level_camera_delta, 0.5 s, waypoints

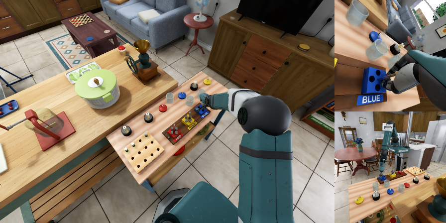R 231 745 527, 16 99 5, -15 -3 99, 4, tips 16 33 124, 16 59 126, 7 45 63. Base. Head 50 57. Camera 805, 0 84 54, 100 0 0

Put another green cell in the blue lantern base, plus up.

R501469500500500500506t500497500i500505500m500499507 B500500500
